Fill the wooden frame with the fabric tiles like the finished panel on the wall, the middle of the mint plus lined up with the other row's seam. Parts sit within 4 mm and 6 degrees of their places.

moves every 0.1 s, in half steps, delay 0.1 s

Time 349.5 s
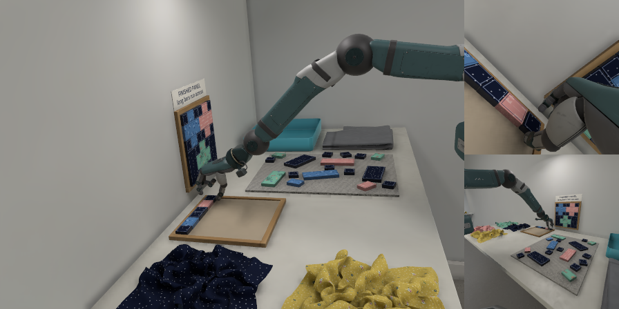C518 R469623534476596515409472530026t515519624i515576626m506544574e573525494

R510482499
R520476504497504500500
R532476509494508500500t500494500i500505500
R556480518489514499500t500492500i500507500
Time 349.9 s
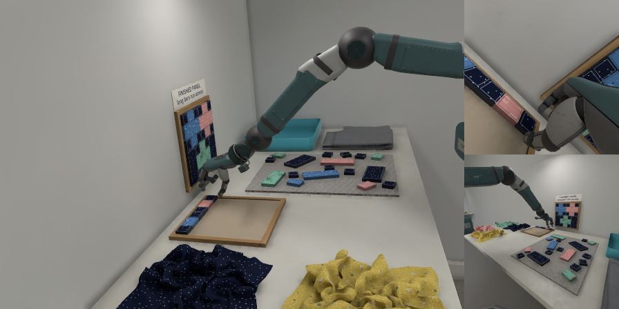C518 R473618534476596514410473533027t515518624i515577626m506544574e575518495

R578488525486518499500
R594494531483524499500
R601498533480526499500
R604500534480528499500
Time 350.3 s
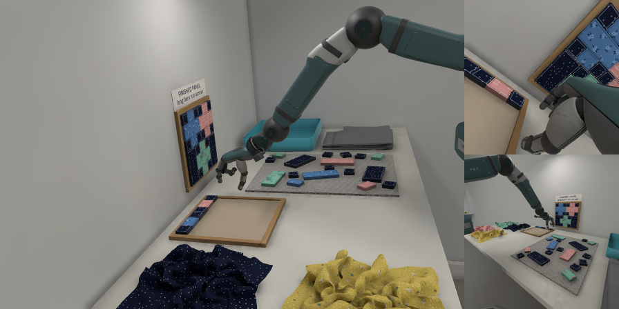C518 R491617540478597507416478550037t515511624i515583626m506544574e582507498

R605502535480530502500
R605502535481532503500
R605502535481532503500
R604500534483532505500
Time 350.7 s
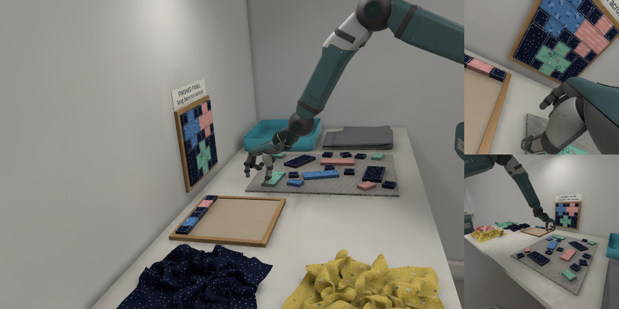C518 R513617546476597498430484569037t515511624i515583626m506544574e590498502

R601500533484534506500
R599500533484534506500
R597502532485534508500
R596502530487534509500
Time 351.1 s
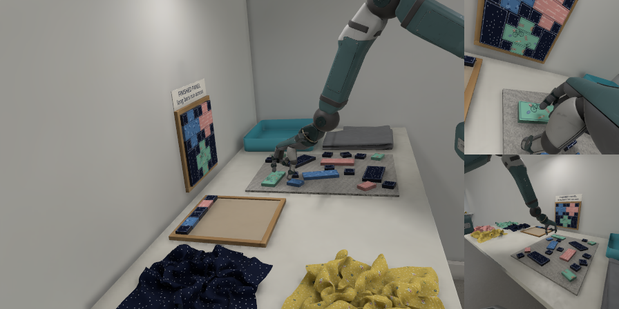C518 R533617552469595493449490586037t515511624i515583626m506544574e598493507

R593502530487534509500
R592504528487534509500
R590506527488532511500
R586508525491532511500
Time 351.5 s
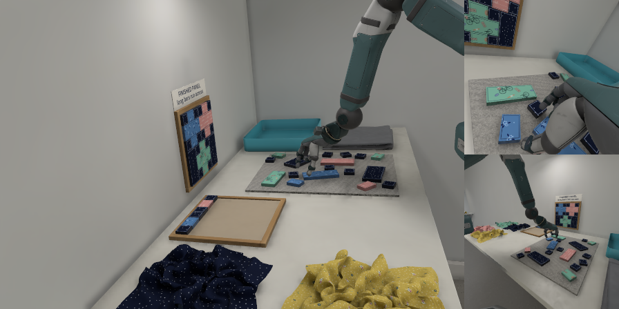C518 R551617557460592493472495596037t515511624i515583626m506544574e605490511

R579508523491530511500
R567508521494526508500
R553508518495520507500
R537506512495514504500
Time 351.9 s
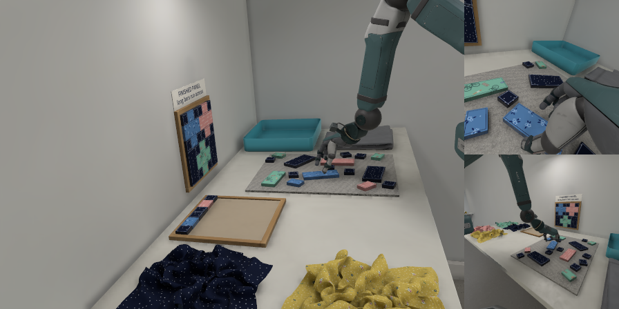C518 R565619562453588496490499600037t515511624i515583626m506544574e610490515

R525504507497510503500
R514502504
hold
R501500502
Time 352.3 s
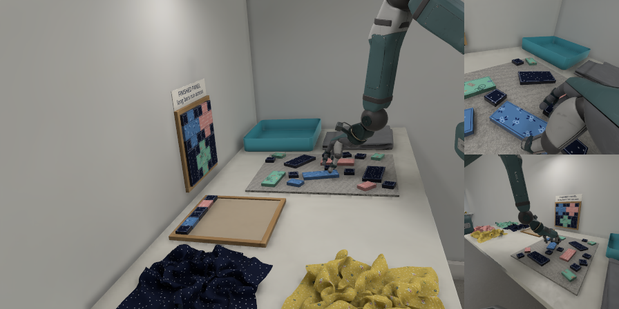C518 R568619563452588497495500600037t515511624i515583626m506544574e612490516

hold
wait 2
R489502499500498500500
R477508499502494499500
R472518498502492499500
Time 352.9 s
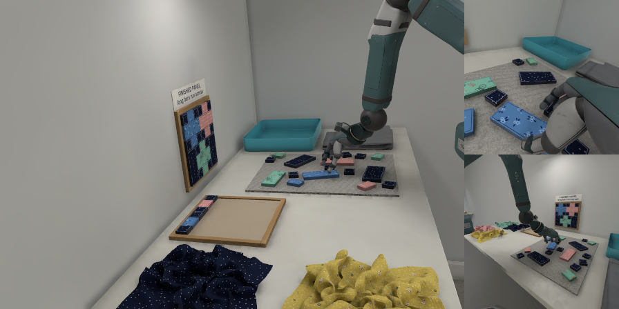C518 R566620562452588497493500600037t515511624i515583626m506544574e610491517

R473524500502494499500
R483526499
R492520499
hold
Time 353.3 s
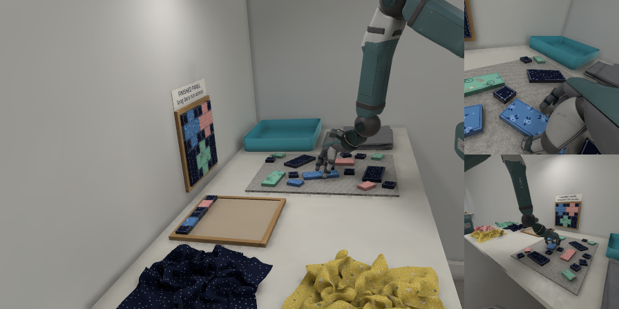C518 R562625562453588496490500600037t515511624i515583626m506544574e607495518

R500502500500500500500
hold
Rt500507500i500496500
hold
Ri500496500
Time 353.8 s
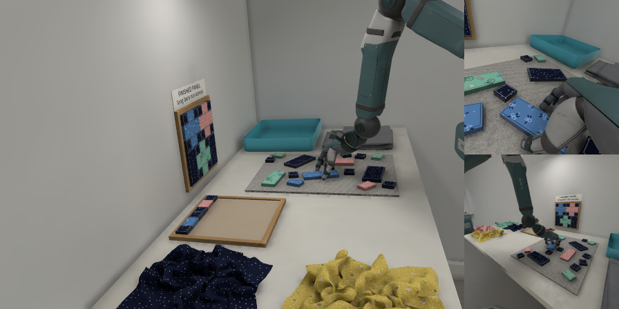C518 R562625562453588495490500600032t516514625i515580626m506544574e607495518

Rt499504500i500495500
Rt499504500i500495500
Ri500494500
Rt499502499i500497499
Rt499503499i500497499m500500498
R501496502t499504499i500496499m500500497
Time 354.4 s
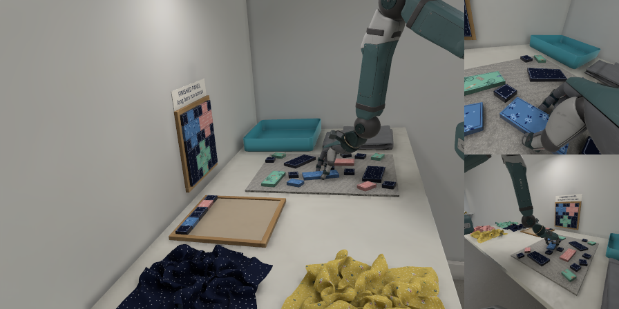C518 R562625562453588496490500600029t516516624i515576626m506544574e607495518

R500486500m500500497
R493472495499498498500t500505500m500500497
R482458486500494497500
R465458472500484494500
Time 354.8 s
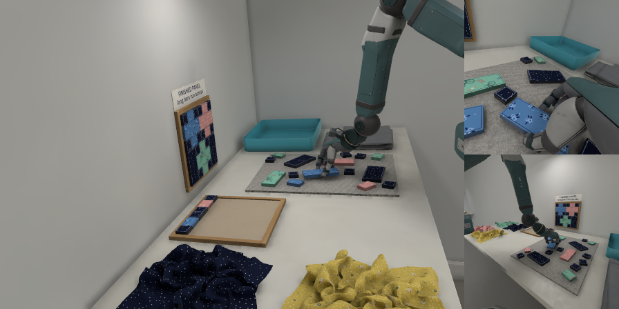C518 R561621562453588495489500599028t515517624i515576625m506544570e608491515

R439468455502476490500
R419480441504468489500
R411488435504464489500
R409492430504464489500
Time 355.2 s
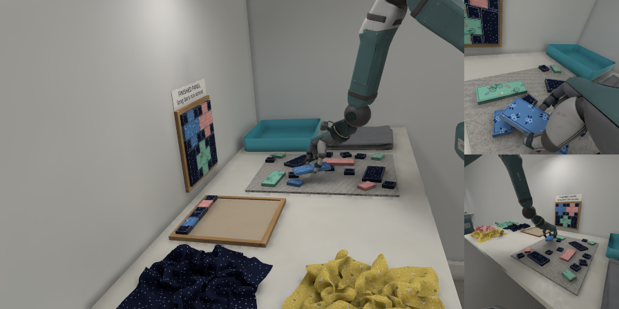C518 R549615552461591489471500596028t515517624i515576625m506544570e604487507

R408492429504464489500
R407492427506464489500
R407494427506462489500
R408494429506464489500
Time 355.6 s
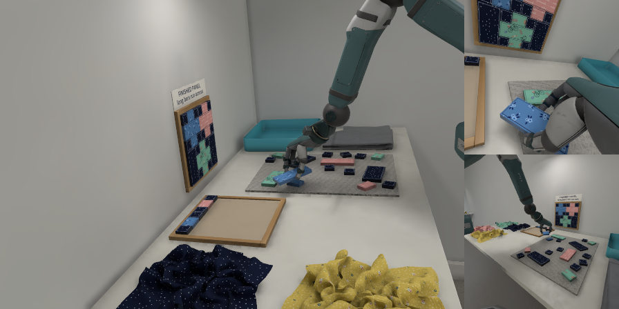C518 R531614538473595483447500585028t515517624i515576625m506544570e597488499

R408494426508464491500
R408492426509464492500
R408492426509464492500
R408494426509464492500
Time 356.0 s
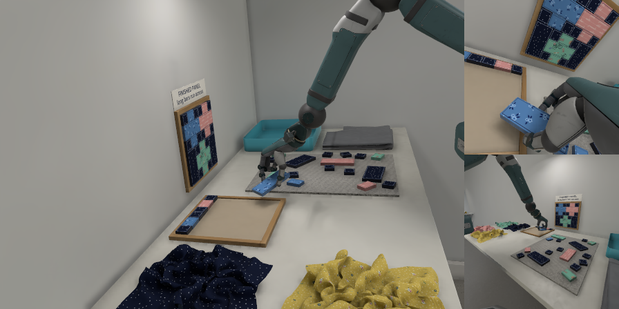C518 R513613524484597484427500568028t515517624i515576625m506544570e589491492

R408494426510466494500
R408494426510466494500
R410492425510466494500
R411494426512466495500
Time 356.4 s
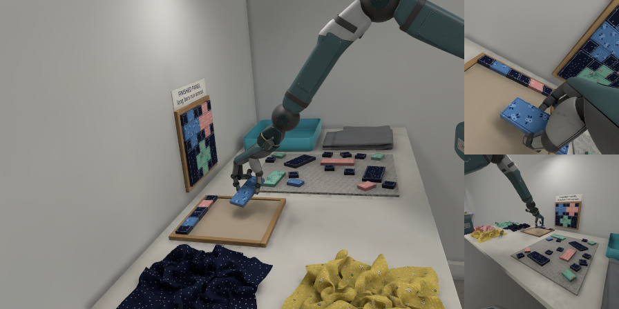C518 R494612509494599488412500548028t515517624i515576625m506544570e582498485

R411496426513468497500
R418502431511470498500
R427512439510474499500
R449524457507482499500
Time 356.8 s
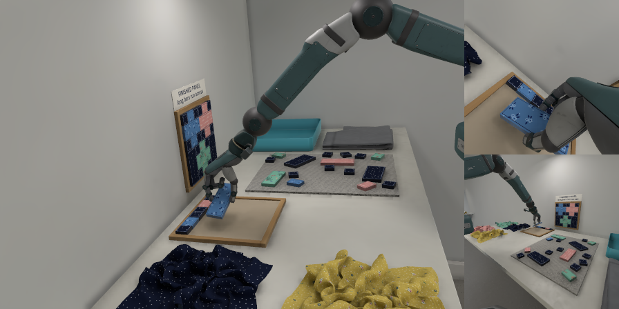C518 R477612495499600496404500527028t515517624i515576625m506544570e574507478

R473536476503490500500
R492538494t501504500
R501536507501500502500
R502532514
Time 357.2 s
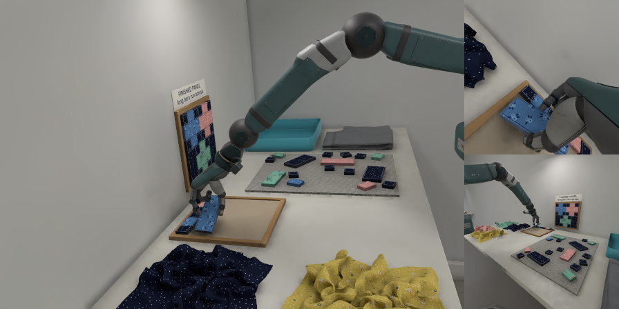C518 R472619491500600498402500520028t516517625i515576625m506544570e571515478

R502530511
R501524507
R501516504
R503508503
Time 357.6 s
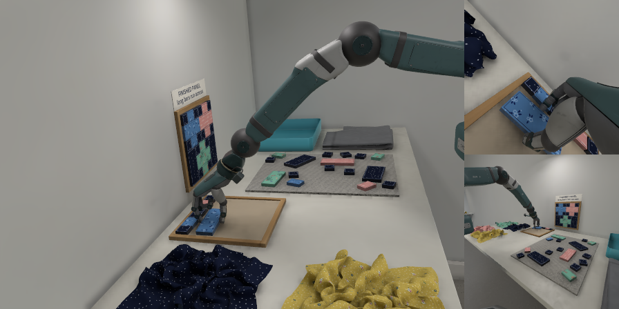C518 R472624493499600499402500521028t516517625i515576625m506544570e570518478

R501504502
hold
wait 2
R499500498
R498498494498502501500
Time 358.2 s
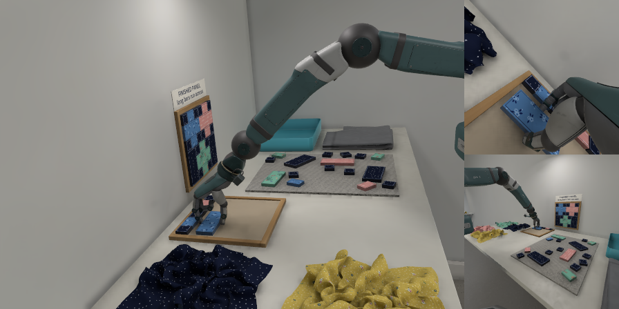C518 R472625493499600499402500521028t516517625i515576625m506544570e570518479

R495498488
R495500488498502501500
R496500493
Rt500503500i500497500
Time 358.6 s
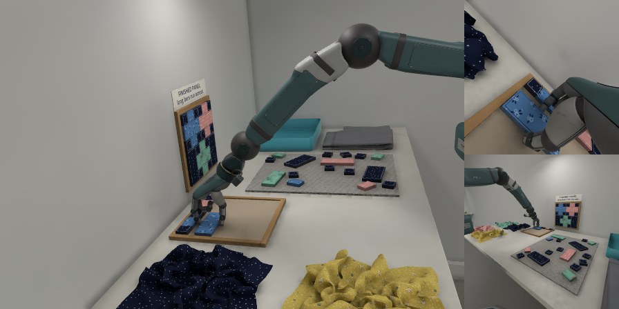C518 R471625492499600497402499522028t516517625i515576625m506544570e570519478

R500500500500500500500t500501500i500499500
Rt500499500i500501500
Rt500497500i500503500
R500500500t500495500i500505500
hold
Rm500500502
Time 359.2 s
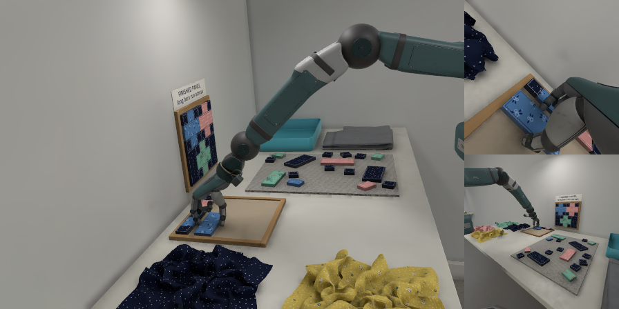C518 R471625491499600497402499522034t516513625i515580625m506544570e570519478

Rt499499500m500500503
Rm500500504
hold
hold
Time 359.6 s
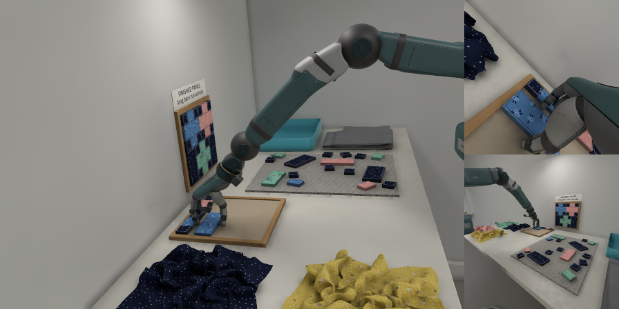C518 R471625491499600497402499522036t515511625i515581625m506544573e570519478

R502496499501500510500
R505492496503500521500
R506488495505500530500
R506488495506500532500
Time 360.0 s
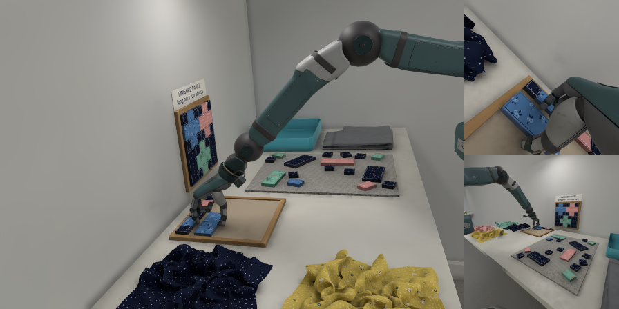C518 R472624491489599499403489522036t515511625i515582625m506544574e571515477

R499494498504500520500
R490498501
R486500505
R486500505500500500500
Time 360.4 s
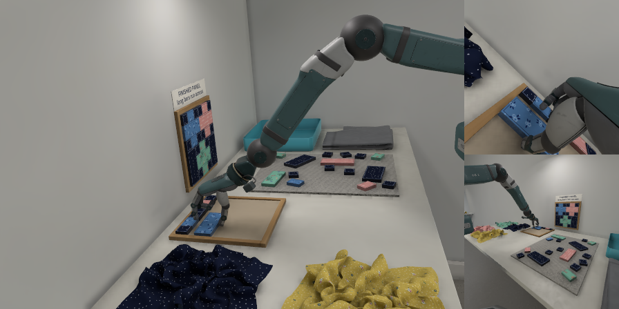C518 R470622491477597501405477521036t515511625i515582625m506544574e571515477

R486500505
R487500503
R490500504
R491500505
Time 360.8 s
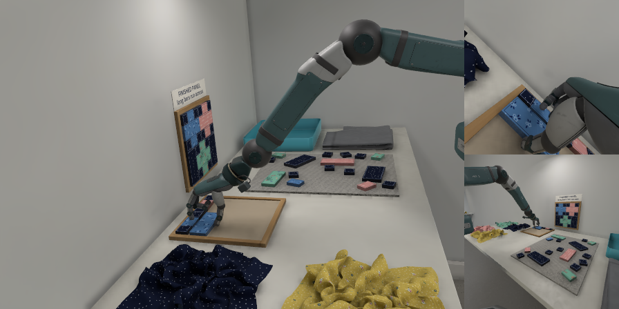C518 R467622492477597501405477521036t515511625i515582625m506544574e570517477

R494500502
hold
hold
hold
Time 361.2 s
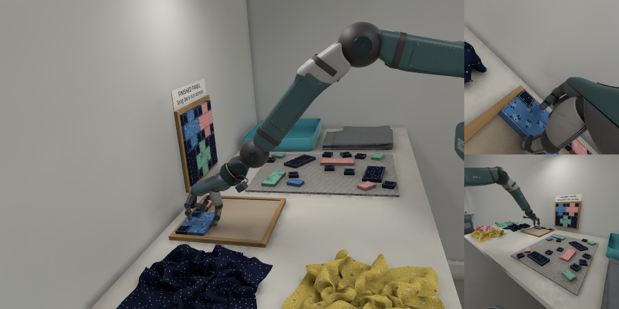C518 R466622492477597501405477521036t515511625i515582625m506544574e570518478

R504492499
R508482501
R519474510498504501500
R531474523496508501500t500499500i500501500
R551482540492514499500
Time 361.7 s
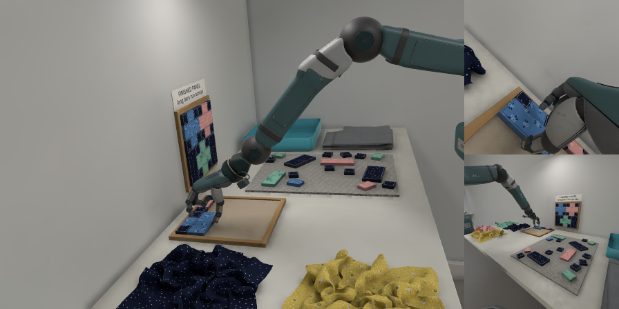C518 R469619493476597501405477523036t515511625i515582625m506544574e572512478

R570490555490520498500
R584496568487524498500
R590498572486526499500
R594500574486528499500
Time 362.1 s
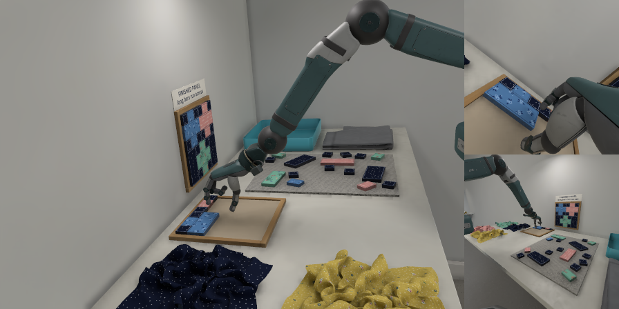C518 R484617505477597497410480538037t515511625i515582625m506544574e578503484

R595500574487530501500
R592502574486530502500
R593500575487532503500
R593500575487532503500
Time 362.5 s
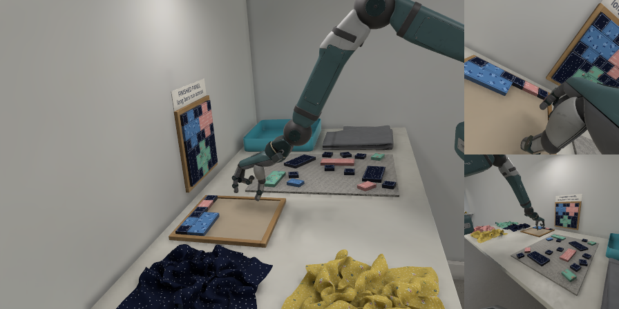C518 R503617519474596492421483559037t515511625i515582625m506544574e585496492

R593500575487532503500
R593502575488534505500
R596502576488534505500
R596500576490536506500
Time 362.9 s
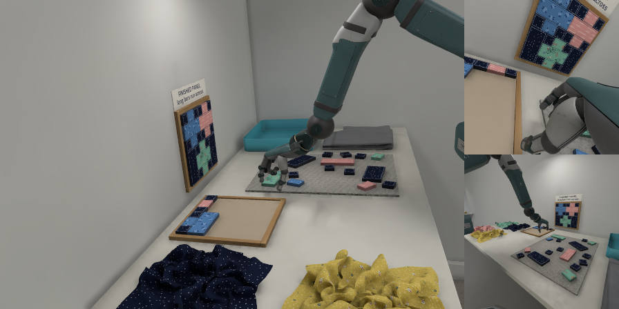C518 R522617534468594491438487577037t515511625i515582625m506544574e593492500

R596500576490536506500
R596502573490536506500
R596502573489536509500
R596502573491538511500
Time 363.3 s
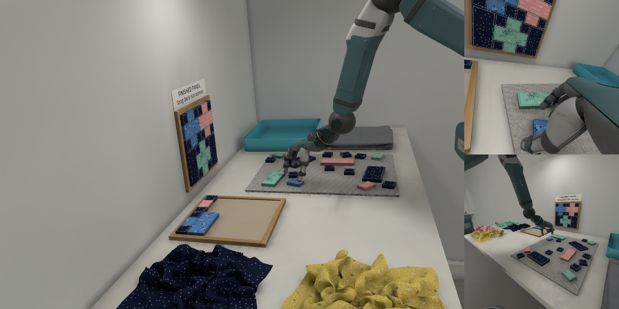C518 R541617549461592492460491591037t515511625i515582625m506544574e601490508

R597500574492538509500
R597500574494538511500
R596502573494538511500
R597504571494536511500
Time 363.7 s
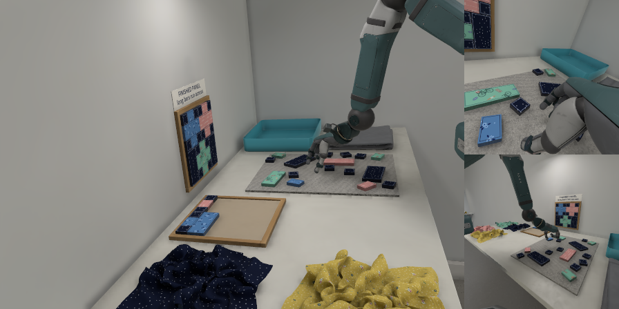C518 R560617563452588499487494599037t515511625i515582625m506544574e610490516

R597504571496536511500
R595506571498536513500
R588508567498534513500
R576510556498528510500
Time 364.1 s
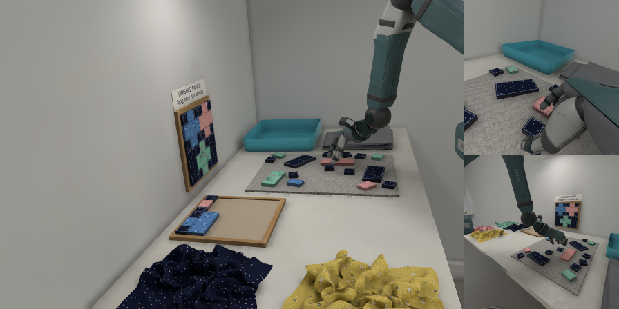C518 R578618578445583509513498599037t515511625i515582625m506544574e619492523

R564510545498522507500
R546508531500516506500
R531504520500510503500
R518502511
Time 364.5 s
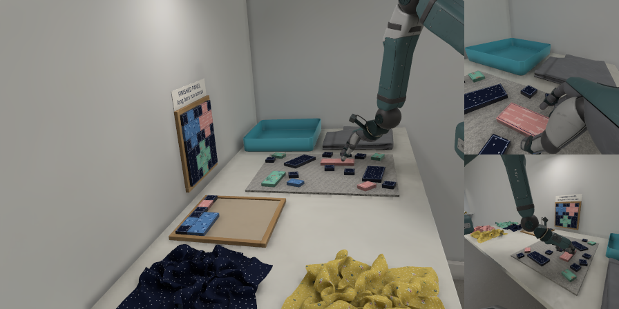C518 R589619586443580516528500596037t515511625i515582625m506544574e624494527

R508500506500502500500
hold
R500500500
R499500498
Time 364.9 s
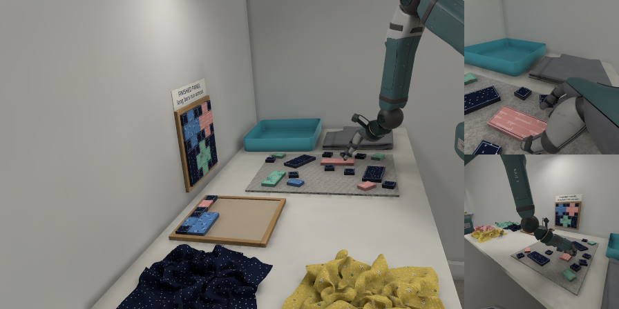C518 R591619588443580517529500596037t515511625i515582625m506544574e624494527

R493502501
R483504505501498502500
R471508509501496502500
R465512509501496502500
R473520508
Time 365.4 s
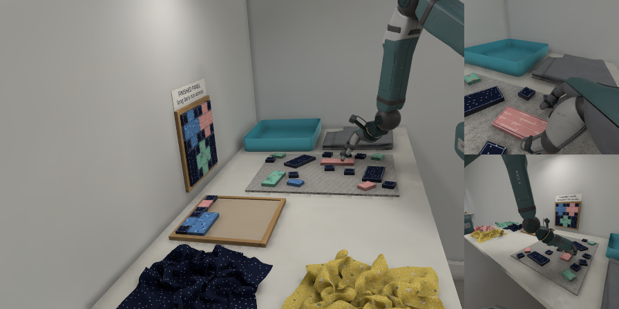C518 R587620589442580517527500596037t515511625i515582625m506544574e622497528

R484524503500498500500
R494520502
R499514498
hold
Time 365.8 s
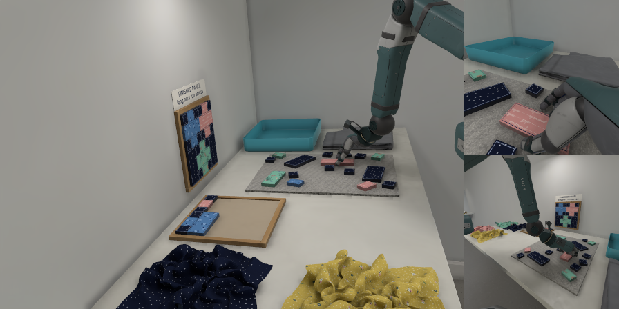C518 R584625590441580516526500597037t515511625i515582625m506544574e620501530

R500502500
Rt499504499i500495500
hold
Rt499504500i500495500
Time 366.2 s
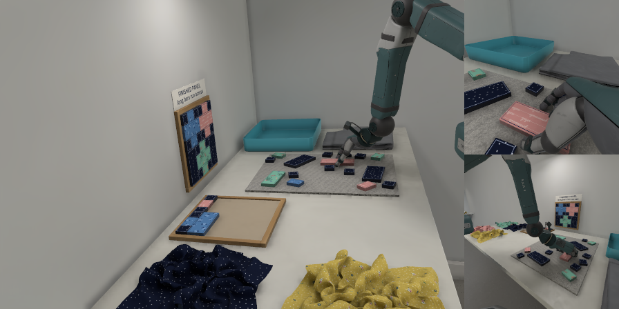C518 R584625589441579516526500597033t516513624i515579625m506544574e620501530

Rt499504500i500495500
Rt500504500i500495500
Ri500495500
Rt499501500i500498500
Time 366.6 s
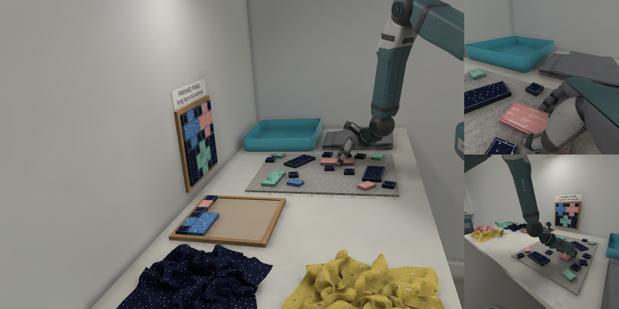C518 R584625590441579516526500597029t516515624i515575626m506544574e620501530

Rt500502500i501497500m500500499
R500500500t500504500i501496500m500500497
R500490500
R499478498i500496499m500500497
R488462492499496498500
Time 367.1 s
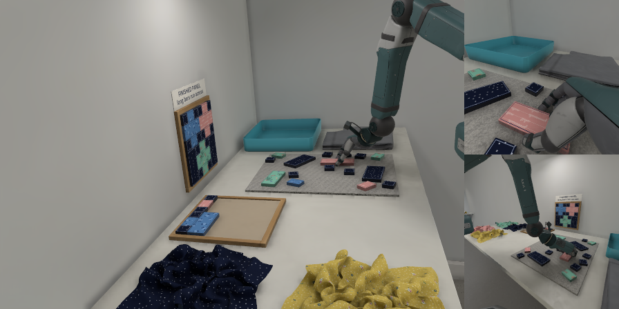C518 R584624590441580516526500597028t516516625i516575626m506544571e620499529

R470454481499490496500
R446462465499480490500
R424474450498472486500
R412484442498466483500
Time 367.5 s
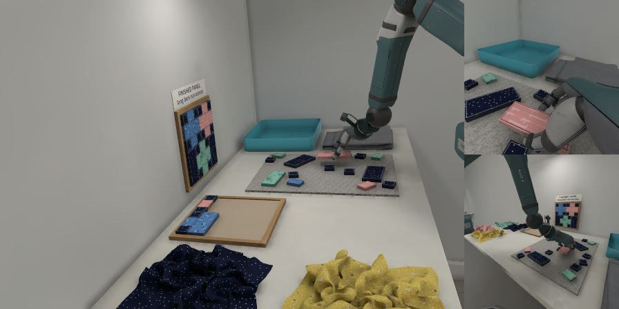C518 R576616584444582509516500599028t516515625i515575625m506544570e617492522

R407488440498464483500
R407490440500464484500
R409492442501464483500
R410492440502464485500
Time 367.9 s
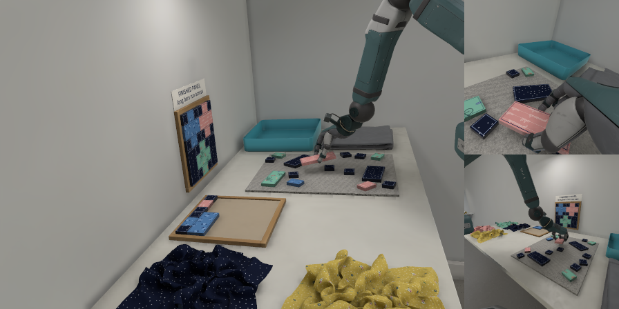C518 R558614572454589496491500600028t516515625i515575625m506544570e610489515

R410492440502464485500
R412492439502464485500
R413492441505464485500
R413492441507464486500
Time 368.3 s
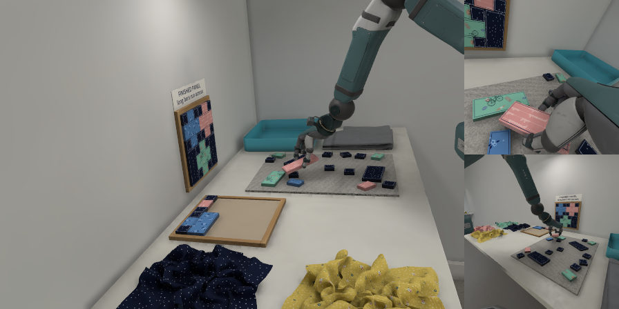C518 R541613560467594488465500594028t516515625i515574625m506544570e603489508

R413492441507464486500
R416492441508464488500
R416492441508464488500
R416494441509464489500
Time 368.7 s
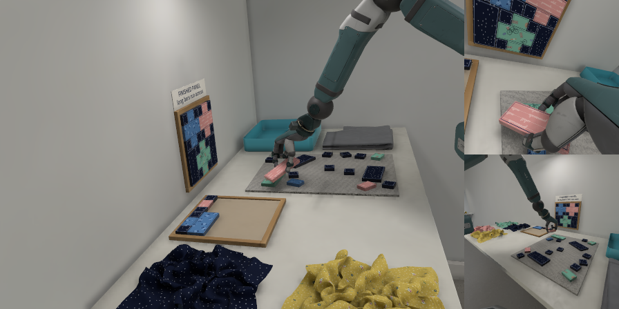C518 R525612548480597486442500582028t516515625i515574625m506544570e596491502

R416492441509464489500
R419494441511464491500
R419492441511464491500
R417494439512464492500
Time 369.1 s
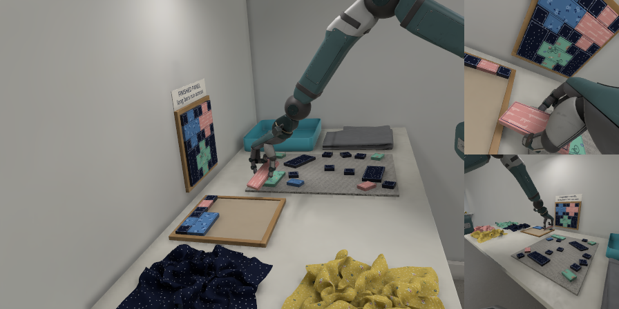C518 R508610537491599490423500564028t516515625i515574625m506544570e589495496

R417494439512464492500
R419494438513464494500
R420494440513464494500
R427504444513468497500
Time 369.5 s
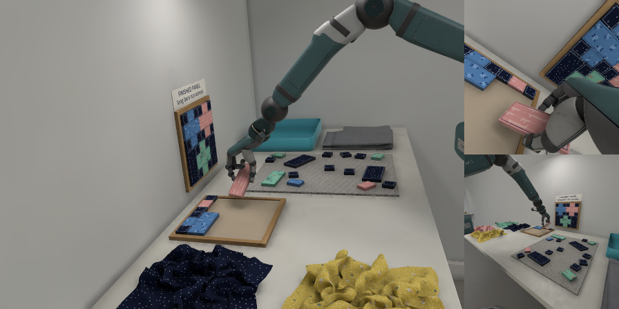C518 R492609525499600498409500542028t516515625i515574625m506544570e582501491

R438516454511474498500
R459528469507482499500
R481536485
R497536503503498500500
